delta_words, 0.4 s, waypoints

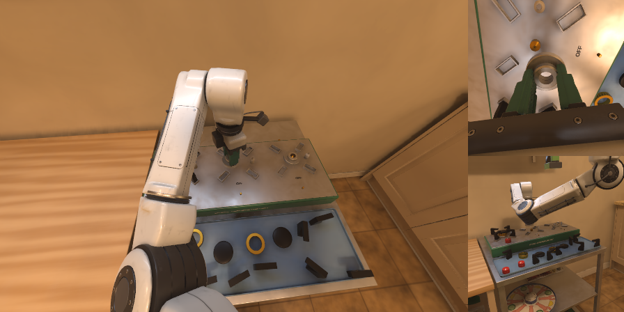R -10 399 289, 0 100 -1, 44 -1 -90, 31. Base. Head 10 54. Camera 1328, 0 81 59, 100 0 0

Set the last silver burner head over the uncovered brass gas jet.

R right 20 down 25 away 24 tipaway 0 close 10 B500500500
